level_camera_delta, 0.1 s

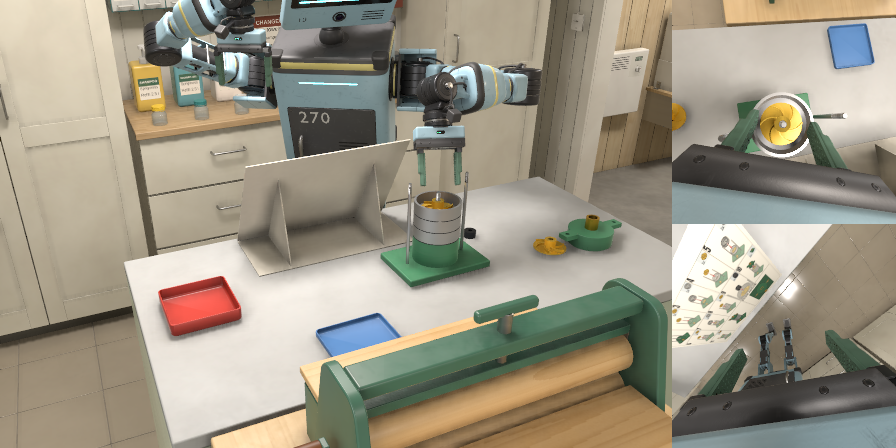R -233 397 1589, 0 100 0, -98 0 18, 110. L 228 575 1355, 2 88 -47, -100 0 -5, 68. Base. Camera 794, -1 45 89, 100 2 0

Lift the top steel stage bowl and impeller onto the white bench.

R500500501 L499523499496510501500 B500500500
